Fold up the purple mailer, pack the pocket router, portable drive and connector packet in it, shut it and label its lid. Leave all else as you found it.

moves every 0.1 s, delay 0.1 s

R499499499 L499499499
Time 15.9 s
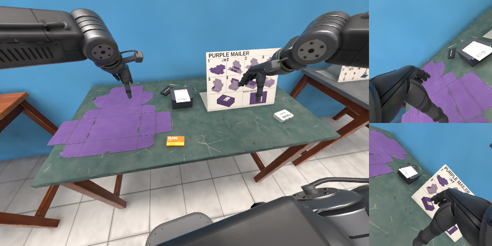C548 R559563342500600500473500596081t513490603i518589604m503590605r489590602l476588586e614513262 L452563347500600500527500404081t513510603i518411604m503410605r489410602l476412586e408513267

R499497499 L499497499
R499491499e500492501 L499492499e500493501
R500483498e500483501 L500483498e500484501
R500474498e500475501 L500474498e500475501
R500467498e499470500 L500467498e501471500
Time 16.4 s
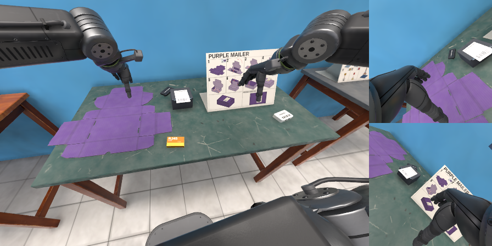C548 R559563342500600500473500596081t513490603i518589604m503590605r489590602l476588586e614512262 L452563347500600500527500404081t513510603i518411604m503410605r489410602l476412586e408512267

R499465498e499470501 L499466499e501471500
R499466499e499470501 L499467499e501471500
R499469499e499471501 L499470499e500472500
R500471499e499472501 L499471499e500472500
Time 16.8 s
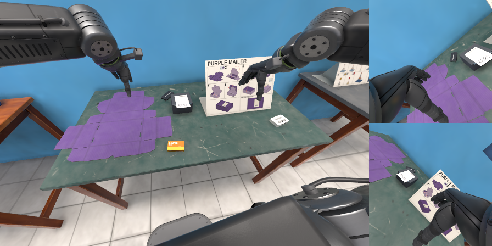C548 R559561342500600500473500596081t513490603i518589604m503590605r489590602l476588586e614513262 L452561347500600500527500404081t513510603i518411604m503410605r489410602l476412586e408512267

R500472499e500472501 L499472498e500473501
R500472498e500472501 L500472498e500473501
R499472498e500472501 L500472498e500473501
R499476498e500473502 L499476499e500474501
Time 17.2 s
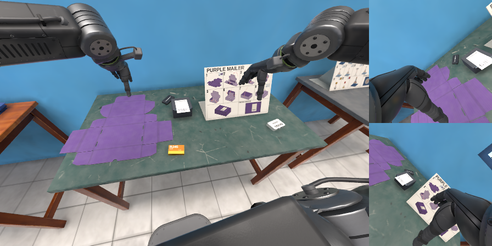C548 R559562342500600500473500596081t513490603i518589604m503590605r489590602l476588586e614512262 L452562347500600500527500404081t513510603i518411604m503410605r489410602l476412586e408511267

R499483499e500478502 L499483499e500479502
hold
hold
hold
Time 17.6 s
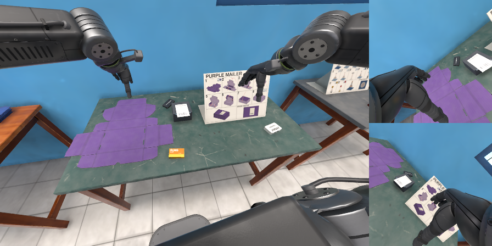C548 R559563342500600500473500596081t513490603i518589604m503590605r489590602l476588586e614513262 L452563347500600500527500404081t513510603i518411604m503410605r489410602l476412586e408513267

hold
hold
B501506499
B502516497
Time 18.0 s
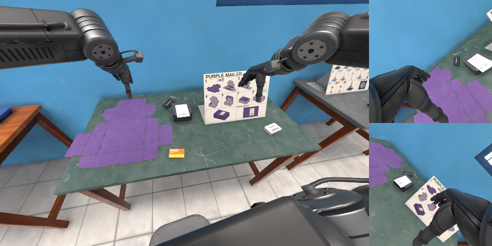C548 R559563342499600500473500596081t513490603i518589604m503590605r489590602l476588586e613513262 L452563347500600500527500404081t513510603i518411604m503410605r489410602l476412586e407513267

R497498498 B503528494
B504539491
B505549489
B506557488
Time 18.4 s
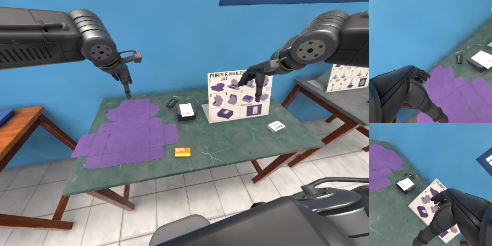C548 R558563342500600500473500596081t513490603i518589604m503590605r489590602l476588586e613513262 L451563347500600500527500404081t513510603i518411604m503410605r489410602l476412586e406513267

B507562487
B507565486
B507567486
B507566486
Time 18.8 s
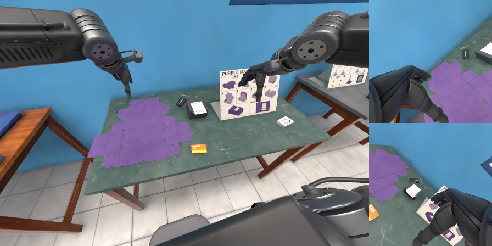C548 R559563342500600500473500596081t513490603i518589604m503590605r489590602l476588586e614513262 L452563347500600500527500404081t513510603i518411604m503410605r489410602l476412586e407513267

B507563487
B506557488
B505550489
B504541491
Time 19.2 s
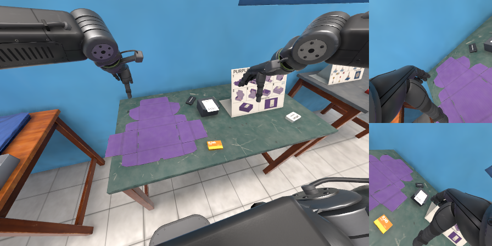C548 R559563342500600500473500596081t513490603i518589604m503590605r489590602l476588586e615513262 L452563347500600500527500404081t513510603i518411604m503410605r489410602l476412586e409513268

B503531494
B502519496
hold
hold
